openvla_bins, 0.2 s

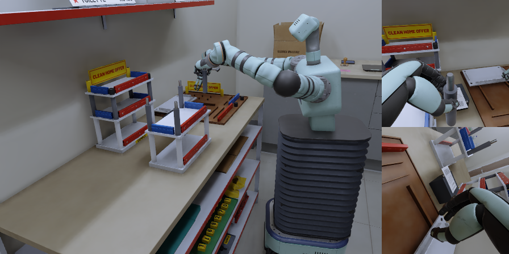R 44 -232 1719, -26 87 42, -32 34 -89, 24, tips 12 21 105, 18 58 105, 3 58 105. L 62 -244 1306, 17 40 90, 97 7 -22, 16, tips 12 -24 104, 17 -53 105, 3 -53 105. Base. Camera 1507, -5 -91 -40

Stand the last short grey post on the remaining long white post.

128 128 128 128 128 128 77 128 128 128 128 128 128 128 128 128 128 128 128 128 128 128 4 128 128 128 128 128 128 128 128 128 125 154 134
